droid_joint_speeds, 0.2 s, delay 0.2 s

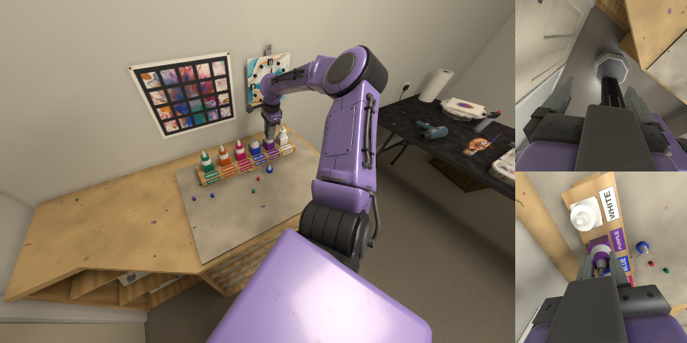R joints 157 47 -17 79 -15 -74 120, 453 -600 1009, 1 0 -100, -85 53 -1, 31. L joints 156 53 62 114 -1 -125 101, 360 201 1229, 0 0 -100, 0 -100 0, 94. Torso joints 766. Base. Head -52 48. Camera 98 -62 1480, 41 -52 -75, -79 -62 0

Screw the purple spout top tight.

[-0.01, -0.01, 0.00, 0.00, 0.01, 0.01, 0.02, 0.51, 0.00, 0.00, 0.00, 0.00, 0.00, 0.00, 0.00, 0.00, 0.000, 0.000, 0.000, 0.00, 0.00, 0.00]
